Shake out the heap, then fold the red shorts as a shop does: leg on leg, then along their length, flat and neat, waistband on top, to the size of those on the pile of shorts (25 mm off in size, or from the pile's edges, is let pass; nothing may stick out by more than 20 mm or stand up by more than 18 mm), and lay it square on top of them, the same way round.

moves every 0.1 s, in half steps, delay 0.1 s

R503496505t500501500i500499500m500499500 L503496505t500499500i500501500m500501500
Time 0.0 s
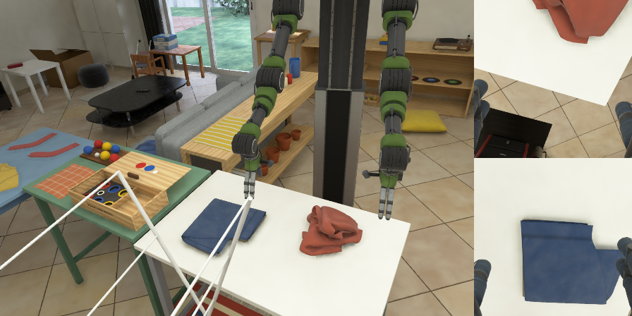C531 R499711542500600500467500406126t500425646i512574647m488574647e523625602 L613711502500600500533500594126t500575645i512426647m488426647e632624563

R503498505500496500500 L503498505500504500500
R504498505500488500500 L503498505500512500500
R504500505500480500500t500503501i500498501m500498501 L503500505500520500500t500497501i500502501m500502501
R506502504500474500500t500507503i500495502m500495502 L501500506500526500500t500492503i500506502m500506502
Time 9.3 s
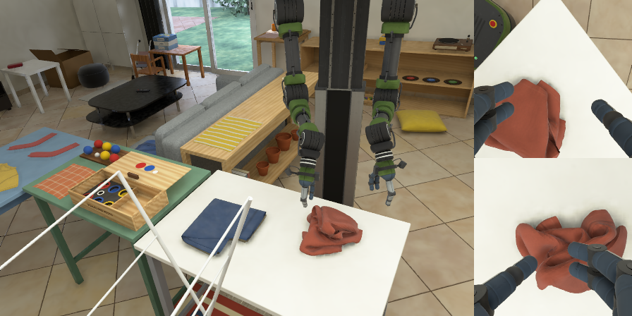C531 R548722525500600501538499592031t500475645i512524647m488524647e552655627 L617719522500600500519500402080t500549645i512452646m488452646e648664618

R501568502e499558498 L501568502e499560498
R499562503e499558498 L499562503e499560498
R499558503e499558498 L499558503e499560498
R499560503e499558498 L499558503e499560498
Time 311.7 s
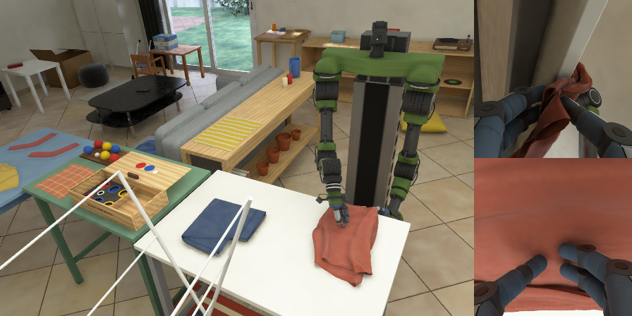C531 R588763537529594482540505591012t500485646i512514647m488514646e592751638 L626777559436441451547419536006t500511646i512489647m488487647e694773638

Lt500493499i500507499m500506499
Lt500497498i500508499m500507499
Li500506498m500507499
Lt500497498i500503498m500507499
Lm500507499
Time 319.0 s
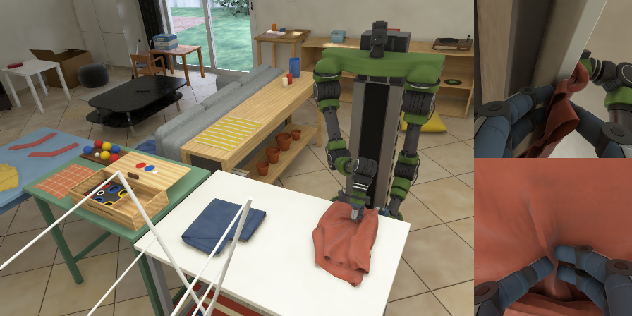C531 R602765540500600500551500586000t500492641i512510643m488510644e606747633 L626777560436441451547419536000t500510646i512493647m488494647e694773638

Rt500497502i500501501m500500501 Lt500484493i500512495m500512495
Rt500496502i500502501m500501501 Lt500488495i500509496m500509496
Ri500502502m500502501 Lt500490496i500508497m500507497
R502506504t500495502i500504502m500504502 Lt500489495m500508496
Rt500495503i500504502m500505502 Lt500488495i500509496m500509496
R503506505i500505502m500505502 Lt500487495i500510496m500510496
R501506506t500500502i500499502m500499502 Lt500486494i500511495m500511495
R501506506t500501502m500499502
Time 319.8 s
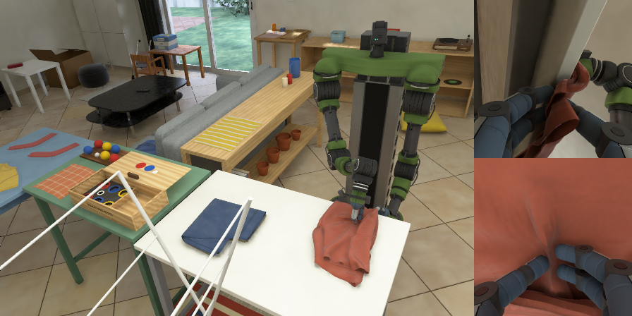C531 R603764541500600500551500586006t500488644i512511645m488511645e606747633 L626777560436441451547419536000t500510646i512493647m488493647e694773638

R501506506t500502501m500498501 Lt500485493i500512495m500512495
Rt500504501i500497501m500497501 Lt500484492i500513494m500513494
R500506504t500505500i500496501m500496501 Lt500483492
Rt500500499i500496500 Li500514494m500514494
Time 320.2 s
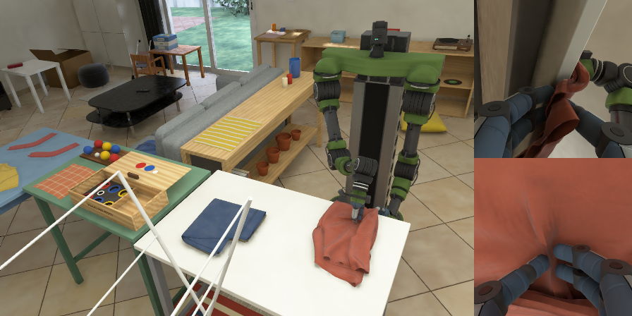C531 R603764541500600500551501586003t500489646i512509647m488508647e606747633 L626777560436441451547419536000t500510646i512493647m488494647e694773638

Rt500500499i500494500m500494500 Lt500482491i500515493m500514493
Ri500494499m500493499 Lt500481491m500515493
R499506503i500494499m500498499 Lt500480490i500516493
Rt500507497i500494497m500494497 Lt500483492i500513494m500513494
Rt500518492i500486493m500486493 Lt500488495i500510496m500510496
Rt500527485i500479488m500478488
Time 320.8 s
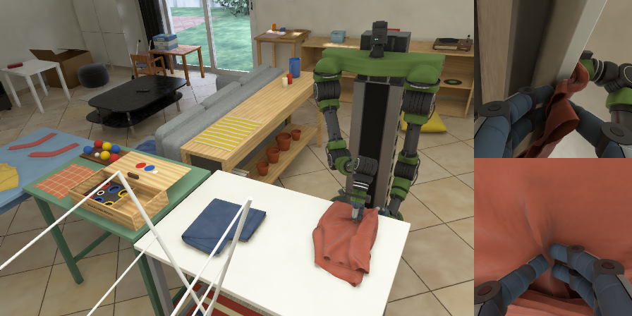C531 R603764541500600500551500586000t500489645i512505647m488505647e606747633 L626777560436441451547419536000t500510646i512493647m488494647e694773638

R499504503t500528482i500477486m500476486 Lt500486494i500511495m500511495
Rt500527483 Lt500485493i500512495
R500504504t500526484m500477487 Lt500484493m500512495
Lt500484492i500513494m500513494
Lt500483492i500514494
R502506504 Lt500482491m500514493
Lt500481491i500515493m500515493
Lt500481490
R500504504 Lt500480489i500516492m500516492
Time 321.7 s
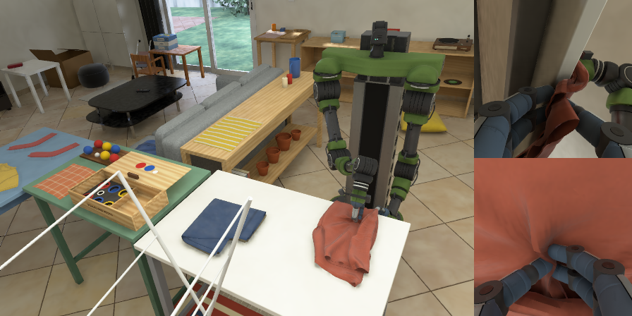C531 R603764541500600500551500586000t500492644i512504646m488504646e606747633 L626777559436441451547419536000t500509646i512493647m488494647e694773638

Lt500479489i500517492
Lm500517492
Lt500478488i500518491m500518491
Lt500477488
Lt500476487i500519491
Li500520490m500519490
R499498503 Lt500475486m500520490
R499496503
R501492502 Lt500477487i500519491m500519491
R501488502 Lt500476486i500520490m500519490
R501484502i500478488 Lt500475486m500520490
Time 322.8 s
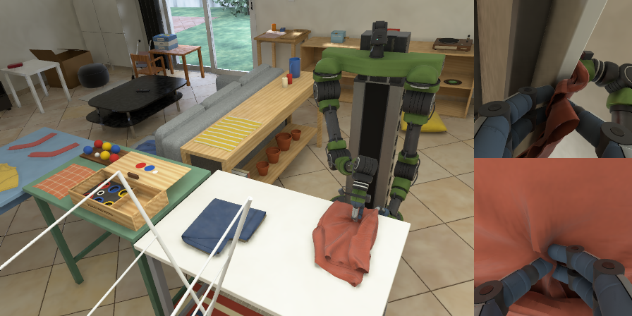C531 R603763541500600500551500586000t500492643i512503646m488504646e606747633 L626777559436441451547419536000t500509646i512493647m488494647e694773638

R499480503 Lt500474485i500521489m500520489
R499482503499500498500 Lm500521489
Lt500473484i500522488
Lm500522488
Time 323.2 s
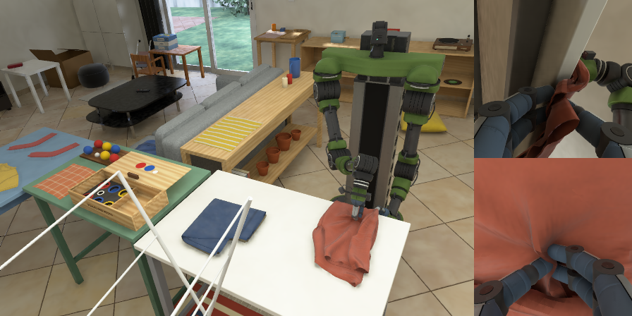C531 R603761542500600500551500586000t500492643i512503646m488504646e606746632 L626777559436441451547419536000t500509646i512493647m488494647e694773638

Lt500472483i500523488m500523488
Lt500471482m500523487
Lt500470482i500524487m500524487
Lt500470481m500524486
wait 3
Lt500476486i500519490m500519490
Lt500491494i500505496m500505496
Lt500505499i500493499m500492499
Lt500508500i500491500m500490500
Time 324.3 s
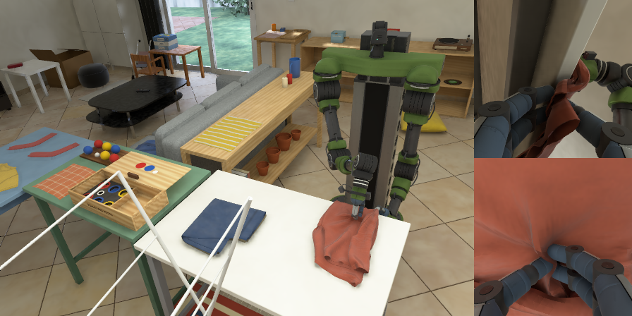C531 R603760542500600500551500586000t500492643i512503646m488504646e606746632 L626777559436441451547419536000t500510645i512492646m488493646e694773638

Lt500509501i500491500m500490500
Lt500507501
Lt500502500i500498500m500498500
Li500499500
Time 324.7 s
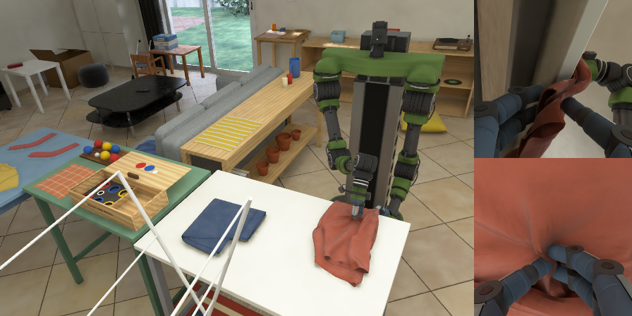C531 R603760542500600500551500586000t500492643i512503646m488504646e606746632 L626777559436441451547419536018t500518645i512484646m488483646e694773638

Lt500493498i500504499m500505499
Lt500486495i500510497m500511497
Lt500481492i500514495m500515495
Lt500487494m500511496
Lt500495498i500505499m500505498
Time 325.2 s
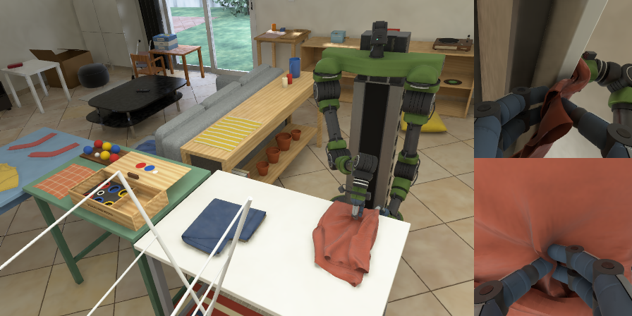C531 R603760542500600500551500586000t500492643i512503646m488504646e606746632 L626777559436441451547419536001t500509642i512490644m488490644e694773638

Lt500498500i500501500m500501500
Lt500501501i500500501m500500501
Lt500501501i500499501m500499501
R498498501 Lt500502502i500499501
R496498497 Lm500499500
R495498494 Lt500502501i500499500
